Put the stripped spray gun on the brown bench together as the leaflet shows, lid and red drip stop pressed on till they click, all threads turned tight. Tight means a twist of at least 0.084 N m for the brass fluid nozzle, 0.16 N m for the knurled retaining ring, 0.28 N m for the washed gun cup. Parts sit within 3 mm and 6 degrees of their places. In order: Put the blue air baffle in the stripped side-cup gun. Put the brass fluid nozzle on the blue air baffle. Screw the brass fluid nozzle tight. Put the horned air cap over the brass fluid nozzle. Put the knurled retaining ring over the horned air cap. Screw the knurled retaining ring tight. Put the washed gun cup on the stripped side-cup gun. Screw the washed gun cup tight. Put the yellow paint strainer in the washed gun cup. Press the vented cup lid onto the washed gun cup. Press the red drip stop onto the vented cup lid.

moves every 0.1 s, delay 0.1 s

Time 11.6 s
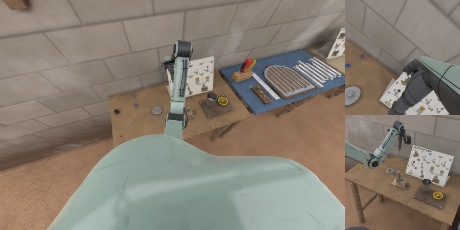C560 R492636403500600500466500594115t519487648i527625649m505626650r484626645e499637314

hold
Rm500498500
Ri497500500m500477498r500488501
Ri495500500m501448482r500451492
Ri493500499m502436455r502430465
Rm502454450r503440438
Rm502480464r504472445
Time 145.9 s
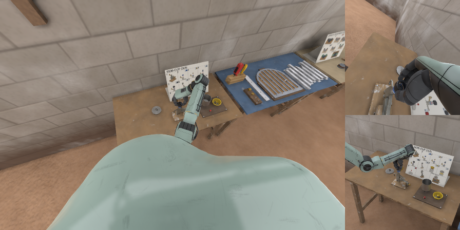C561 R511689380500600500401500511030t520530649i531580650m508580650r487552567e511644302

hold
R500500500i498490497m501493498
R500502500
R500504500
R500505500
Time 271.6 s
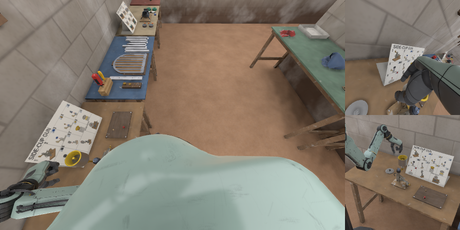C560 R341676252500600500444500583020t520529649i520583650m508553590r487548580e440654238

R505548479
R505548481500502501500
R506548482500503501500
R506546482499502500500
R505543483499502500500
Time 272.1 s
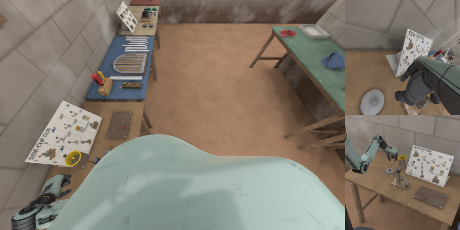C560 R344701242500600501446500584020t520529649i520583650m508553590r487548580e447657235

R504537485500502501500
R503528487500502501500
R502519491
R501509495
hold
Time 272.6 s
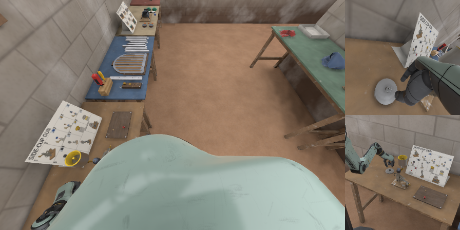C560 R345717235500600501449499586020t520529649i520583650m508553590r487548580e448657232

hold
R496504499
R491510496
R492516496
R495520497
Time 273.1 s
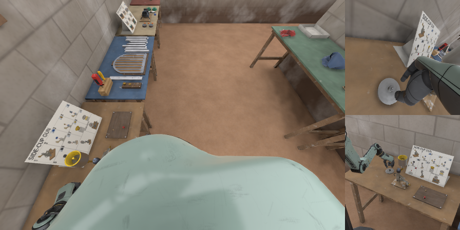C560 R343720233500600500449500586020t520529649i520583650m508553590r487548580e444655231

R498519499499500500500
R500515500
R501510500
R500507500
R500504500
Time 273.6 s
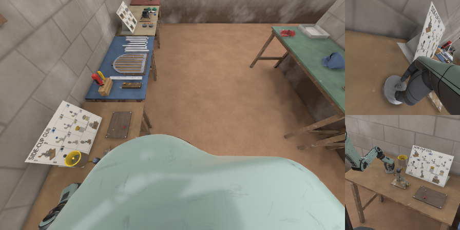C560 R342729233500600500449500586020t520529649i520583650m508553590r487548580e443654231

R500501500
hold
hold
Rt500505500i500495500
Rt500506500i501494500
Rt500506500i501494500
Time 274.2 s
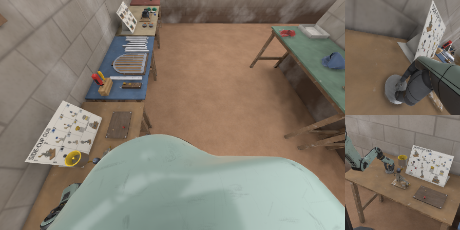C560 R342729233500600500449500586016t520531649i520581650m508553590r487548580e443654231

Rt500505500i501494500
Rt500504500i501494500
Rt500504500i501494500
Rt500502499i500496499
Rt501508498i501491497m500499497r500500498
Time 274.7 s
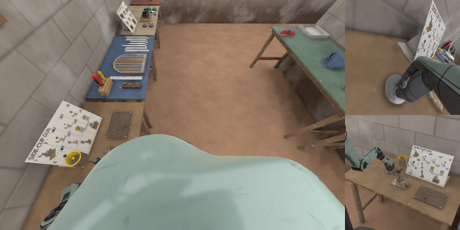C560 R342729233500600500449500586008t520537649i521574651m508553590r487548580e443654231

Rt501514496i502486495m500499496r500500496
Rt501516495i502486495
Rt501517495i502485495m500500496r500500496
Rm500500496r500500497
Rt501515496m500500496r500500497
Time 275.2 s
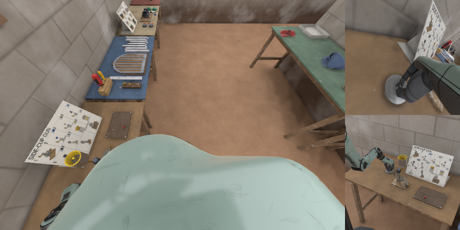C560 R342729233500600500449500586005t519538648i521572650m508552584r487548574e443654231

Rm500500496r500501497
hold
R500495500m500500496r500501497
R500486500
R501476501t502516495m500501497r500501497
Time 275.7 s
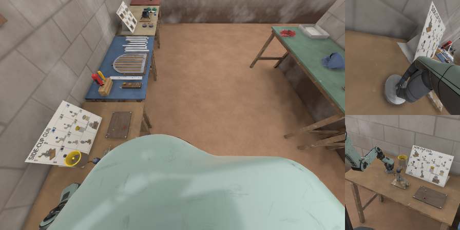C560 R342727233500600500449500586006t519538649i521572650m509552578r487550570e443655231

R502467502
R504460505
R506454507m500501499r500502499
R508452509
R509452510
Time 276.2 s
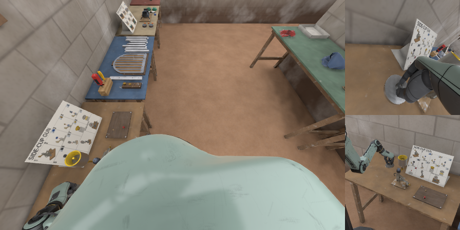C560 R345701236499600499449500586006t520538648i521572650m509554576r487552567e447657233

R510452511
R511452512
R511452513
R511452514501499499500
R511453516
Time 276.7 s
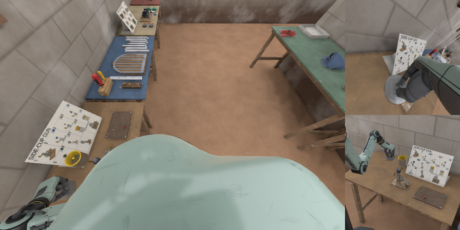C560 R351674243499600500448500585006t520538648i521572650m509554576r487552567e447657235

R512455519500499499500
R511459524500498499500
R510464532500497499500
R508475540500497499500
R506488547
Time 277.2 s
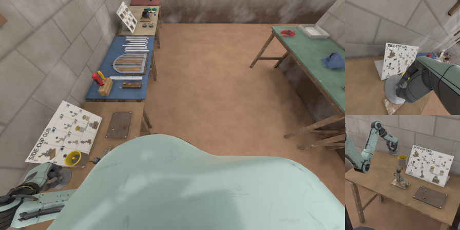C560 R357657258500600499444500583006t520538648i521572650m509554576r487552567e443655240

R505496548501499500500
R505500544501499500500
R505501537
R504501529
R502501518
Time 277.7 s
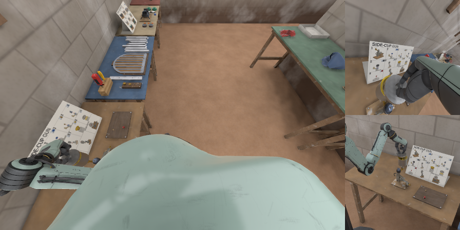C560 R360656280500600499443501582006t520538648i521572650m509554576r487552567e444656249

R501500507
hold
hold
R500500500
R497501499
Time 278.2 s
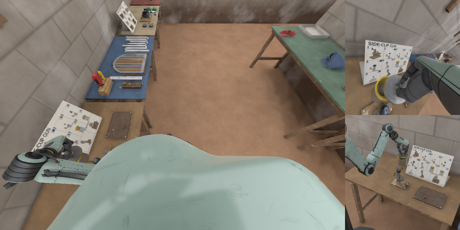C560 R360656282500600500443500582006t520538648i521572650m509554576r487552567e445656250

R493502495
R490505492
R489509492
R492511494
R496512497
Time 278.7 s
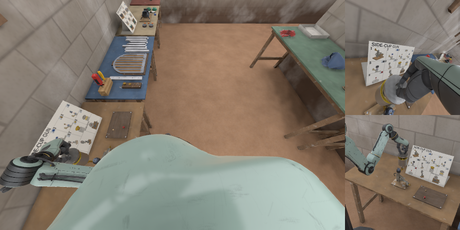C560 R355660279500600500444500583006t520538648i521572650m509554576r487552567e444655249

R499511499
R500509500
R500506500
hold
hold
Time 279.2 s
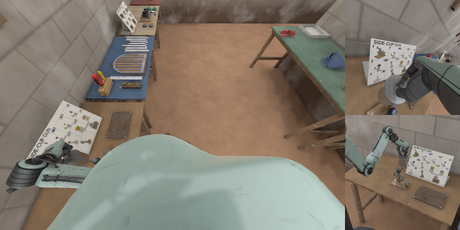C560 R355664278500600500443500582006t520538648i521572650m509554576r487552567e446656248

hold
R501501500
R501503500
R500504500
R500505500
R500505500
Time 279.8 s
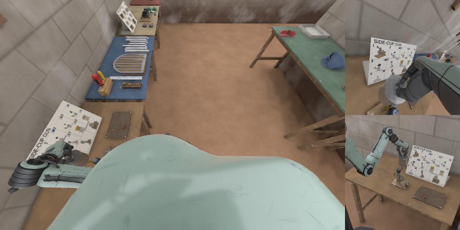C560 R355666278500600500444500583006t520538648i521573650m509554576r487552567e446657248

R501505500
R500507500
R500509500
R500510500
hold
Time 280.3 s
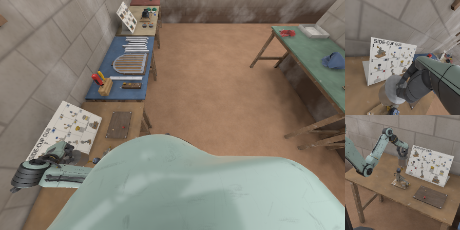C560 R354667279499600500444499583006t519538648i521572650m509554576r487552567e447657248

hold
R500505500t501508498i501492498
R500502500t501500500i500499500
R500501500t500499500i500501500
hold
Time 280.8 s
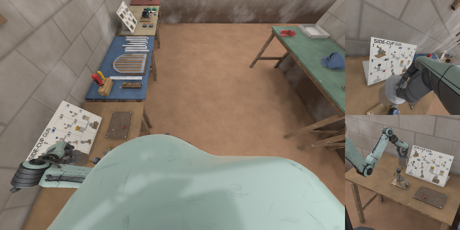C560 R355666279499600500444500583008t519536648i521573650m509554576r487552567e447657248

Rt500499500i500501500
Ri500501500
Rt500495500i499505500m500500501r500500501
Rt500493500i498509499m500501504r500498505
Rt500495500i498511499m500498508r500499506
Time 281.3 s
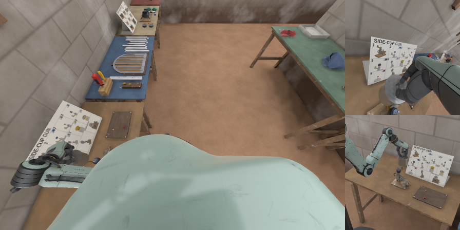C560 R355667279500600500443500582015t519532648i521577650m509554577r487552569e447657248

Rt500498500i498510500m500496507r500499506
R500496500i499505500m499499507r500499506
R500485500i500499500m499500506r500498505
R503478505500499500500i500496500r500498505
R510481519500498500500
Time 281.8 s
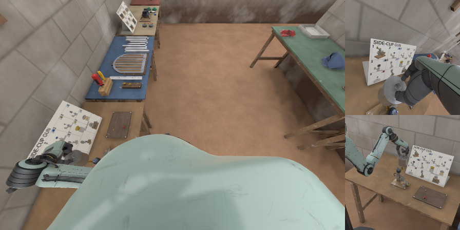C560 R355661279500600500443500582020t519530648i520585649m508552588r487549578e445656249

R517491532500497500500
R521505540500497499500
R522517542500498500500
R521524540500498500500
R520528538
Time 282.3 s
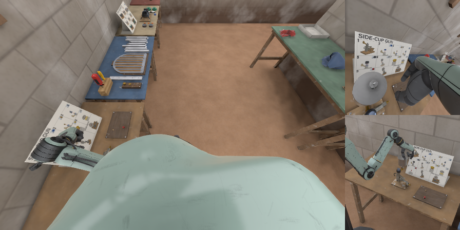C561 R366665300500600500439501579019t519530648i520583650m508552589r487548580e453659256

R519531537
R518533535
R517535535
R517536535501501501500
R516536534501502501500
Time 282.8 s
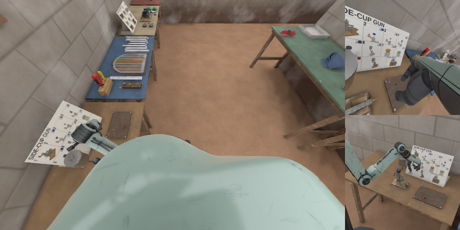C560 R378686322500600499439501579019t519530648i520583650m508552589r487548580e465662258

R516536533
R516535534501502500500
R516536534
R515536534501501500500
R515534534501502500500
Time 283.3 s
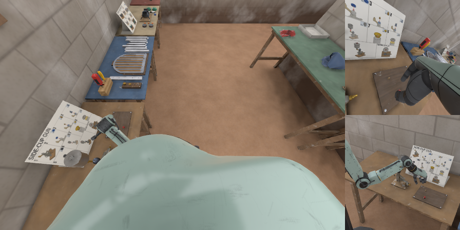C560 R386704339501600499441501581019t519530648i520583650m508552589r487548580e470663261

R514531533
R512527529501501501500
R509520523501501501500
R506513516501501500500
R502506507
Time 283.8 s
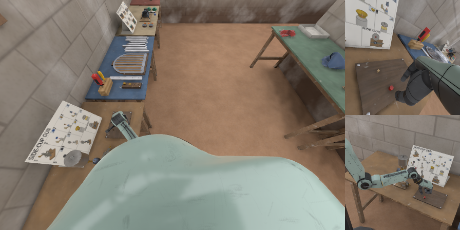C561 R392717353500600499443501582019t519530648i520583650m508552589r487548580e469662266

hold
hold
hold
R496504497t500502500
R492510495t500501500
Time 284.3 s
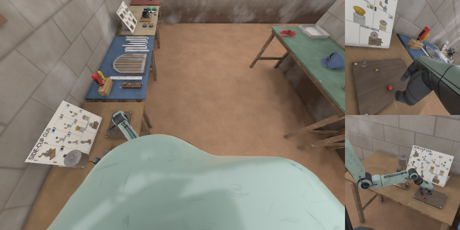C560 R391718353500600500443500582018t519530648i520583650m508552589r487548580e469662266

R492516495t501505499i501495499m500500499r500500498
R494519496t500501500i500498500m500501501r500501500
R497519498t500501500r500500501
R500516500t500506499i500495499m500500499r500500499
R501512500t500499500i500499500m500500501r500499500
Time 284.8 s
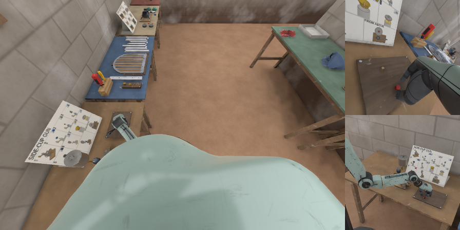C560 R389728351500600500443500582014t520534648i520580649m508553589r487549580e468661266

R501508500t500502500i500498500m500500499
Rt501506499i501494499m500500497r500500498
R500501500t500498501i500502501m500500501r500500501
Ri500502501m500500502
Ri499504501
